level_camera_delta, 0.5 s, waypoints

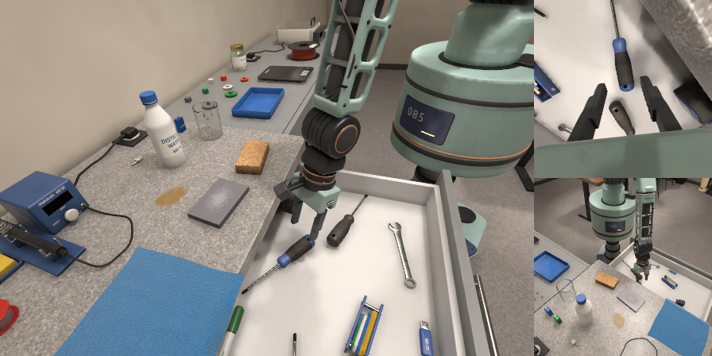R 42 457 357, -21 97 -15, -59 0 80, 48. Camera 536, -5 64 76, 100 8 0

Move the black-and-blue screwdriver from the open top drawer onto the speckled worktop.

R494519497500500500500
